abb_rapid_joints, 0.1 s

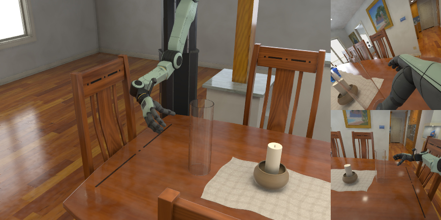R joints 49 23 60 69 -63 -18, 648 -301 237, 50 70 -50, 83 -55 6, 115, tips 20 -27 139, 27 139 141, 5 141 140, -16 139 138. Torso joints 806. Camera 2041 -720 924, -88 25 -40, 28 96 -1
MoveAbsJ [49.4,23.4,60.3,69.4,-63.2,-18.3], vmax, fine, tool0;
g_MoveTo 115.2;
Set_thumb [19.8,-27.0,139.3];
Set_index [27.1,138.9,140.6];
Set_middle [5.1,141.0,140.4];
Set_ring [-16.1,139.1,137.6];
Set_torso [805.6];

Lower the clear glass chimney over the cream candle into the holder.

MoveAbsJ [46.1,22.0,55.5,78.0,-56.6,-19.6], vmax, fine, tool0;
Set_thumb [19.8,-28.0,138.3];
Set_index [27.1,136.3,142.1];
Set_middle [5.0,137.6,142.9];
Set_ring [-16.2,138.0,138.4];
